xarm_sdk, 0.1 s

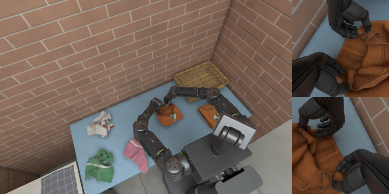R 588 -66 40, -33 -18 -93, 80 47 -38, 22, tips 12 22 104, 18 57 105, 3 57 105, -10 57 102, -23 58 92. L 565 53 40, -36 11 -93, -88 29 37, 22, tips 13 -22 104, 18 -57 106, 3 -57 106, -10 -57 102, -23 -58 92. Base. Camera -13 329 1328, 50 -16 -85, -41 -91 -7
right.set_servo_cartesian([587.7, -65.9, 39.6, -157.8, -0.5, 120.5])
right.set_gripper_position(231)
right.move_thumb(12.4, 22.1, 104.3)
right.move_index(17.7, 56.7, 105.3)
right.move_middle(3.5, 56.5, 105.1)
right.move_ring(-10.3, 56.8, 102.0)
right.move_little(-23.3, 58.3, 91.6)
left.set_servo_cartesian([565.1, 52.8, 39.8, 158.1, -0.2, -107.9])
left.set_gripper_position(237)
left.move_thumb(12.9, -21.8, 104.5)
left.move_index(17.9, -56.8, 105.5)
left.move_middle(3.2, -57.1, 105.6)
left.move_ring(-10.3, -56.9, 102.0)
left.move_little(-23.4, -58.3, 92.0)
base.move(0.0, 0.0, 0.0)

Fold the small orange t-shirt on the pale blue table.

right.set_servo_cartesian([594.8, -66.3, 38.9, -158.4, -0.1, 120.5])
right.set_gripper_position(232)
right.move_thumb(12.4, 22.2, 104.3)
right.move_index(17.9, 57.0, 105.4)
right.move_middle(3.5, 56.4, 105.2)
right.move_ring(-10.2, 56.7, 102.3)
right.move_little(-23.2, 58.4, 91.6)
left.set_servo_cartesian([571.3, 54.4, 39.2, 158.0, -0.2, -107.9])
left.set_gripper_position(236)
left.move_thumb(12.9, -22.0, 104.7)
left.move_index(18.0, -57.1, 105.6)
left.move_middle(3.2, -57.1, 105.5)
left.move_ring(-10.3, -56.6, 101.9)
left.move_little(-23.3, -58.4, 91.9)
